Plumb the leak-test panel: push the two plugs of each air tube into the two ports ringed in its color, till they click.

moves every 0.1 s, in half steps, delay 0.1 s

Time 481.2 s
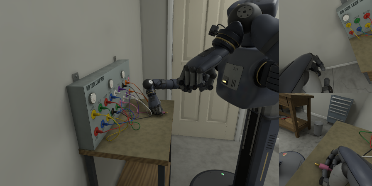C521 R530628493543590494487500401001t518534605i519557606m506543573r490540565l479539558e574599562 L538545367500600500599500515011t518472606i517434608m506457574r490460566l478461559e608541321

R500498500t502519489i504483489m500500497r500500497l501501497
R499484499t501516492i503485492m500500497r500500497l501501497
R499466499500502500500t501511495i502489495m500500497
R501446501503508500500t501510495i502490495m500500497r500500497l500500498
R504430504504516499500m500500497l500500498
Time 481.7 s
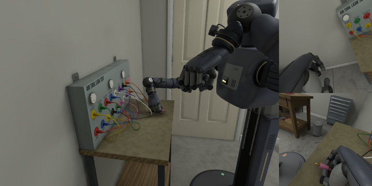C521 R530621493543590494484501401000t518535606i518557607m506543568r491540561l479540554e573597563 L538545367500600500599500515011t518472606i517434608m506457574r490460566l478461559e608541321

R507408510506534497500i502489494m500500497r500500497l500500498e506474528
R510396515510552496500
R510408524513562493500t501512493i502488493m500500497r499501498l500501499
R505426530513564490500t502514492i503486492m500501498l500501499
R500444537513566487500t502517490i503483489
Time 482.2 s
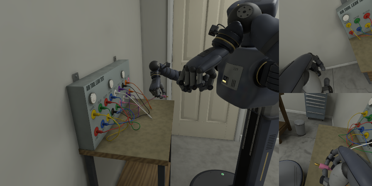C521 R532597498542589483442511420001t518535606i522557607m507544564r490541558l479541552e577587575 L538545367500600500599500515011t518472606i517434608m506457574r490460566l478461559e608541321

R496456541511568486500t503519488i500481487m500501499r500501499l500501499
R492466545508566486500t503521486i503480486m500501499
R489470548505566486500r500501499e536456535
R489474551504566484500t503517490i503484490m500501499r500501498l500501499e536460529
R488478552503566483500t502512493i502487493m500501498e534456528
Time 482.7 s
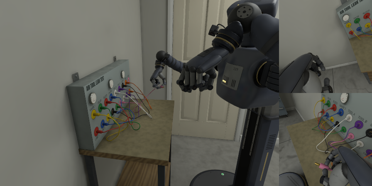C521 R529587510536586464408526471001t518535606i519557607m506545562r490542556l478542551e587574585 L538545367500600500599500515011t518472606i517434608m506457574r490460566l478461559e608541321

R485480553503566483500t502510494i502490494m500500499r500501499e531456525
R482482553500566483500e529466519
R481484551497566483500m500500501e521478512
R481488548496566484500
R478492548496566484500
